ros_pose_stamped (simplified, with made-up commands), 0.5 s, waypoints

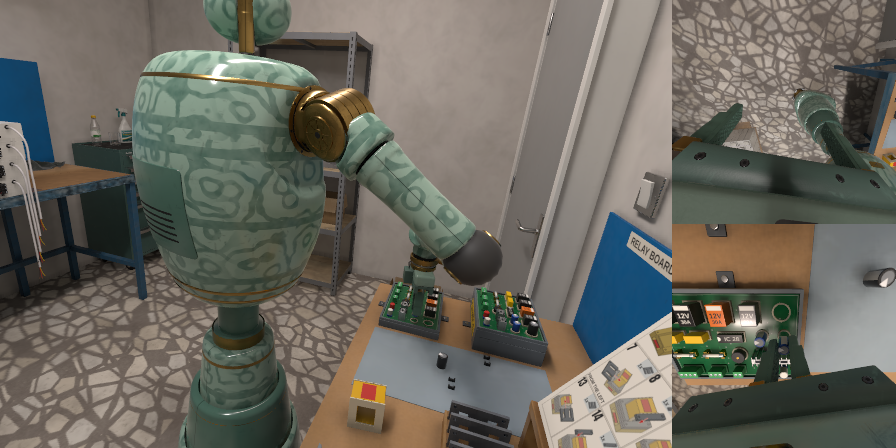R 338 -306 61, 0 -1 -100, -83 -56 0, 14. L 365 437 439, 0 -1 -100, 0 -100 1, 110. Base. Camera -448 -634 554, 74 59 -32, 64 -77 7
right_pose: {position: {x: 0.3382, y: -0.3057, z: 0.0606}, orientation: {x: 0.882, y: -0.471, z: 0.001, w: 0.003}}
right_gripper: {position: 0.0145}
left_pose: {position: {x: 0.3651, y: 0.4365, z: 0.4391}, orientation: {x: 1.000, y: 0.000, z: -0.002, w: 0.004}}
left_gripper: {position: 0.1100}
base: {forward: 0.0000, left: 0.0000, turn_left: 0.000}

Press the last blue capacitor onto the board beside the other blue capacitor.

right_pose: {position: {x: 0.3378, y: -0.3052, z: 0.0510}, orientation: {x: 0.883, y: -0.470, z: 0.001, w: 0.002}}
right_gripper: {position: 0.0000}
left_pose: {position: {x: 0.3646, y: 0.4369, z: 0.4392}, orientation: {x: 1.000, y: 0.001, z: 0.000, w: 0.000}}
base: {forward: 0.0001, left: 0.0000, turn_left: 0.001}
